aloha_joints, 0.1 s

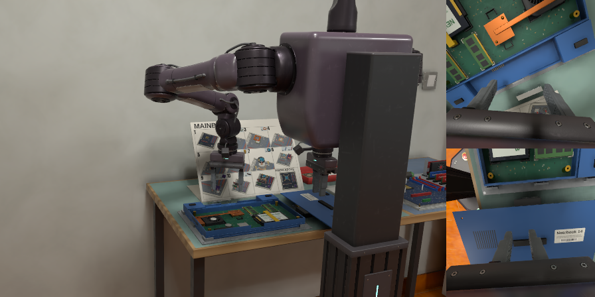R joints 83 38 -114 129 -71 -22 88, 281 -126 88, 0 0 -100, 100 1 0, 28. L joints 78 37 -101 100 -73 -13 120, 437 139 78, 1 -1 -100, 53 85 -1, 80. Torso joints 803. Base. Camera -911 690 570, 90 -36 -24, -36 -93 2
[1.362, 0.649, -1.762, 1.747, -1.267, -0.221, 2.091, 0.73, 1.442, 0.672, -1.982, 2.257, -1.239, -0.388, 1.533, 0.25, 0.803, 0.000, 0.000, 0.000]

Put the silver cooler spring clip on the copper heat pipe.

[1.356, 0.582, -1.728, 1.602, -1.295, -0.192, 2.352, 0.73, 1.441, 0.671, -1.982, 2.256, -1.238, -0.389, 1.532, 0.25, 0.803, 0.000, 0.000, 0.000]
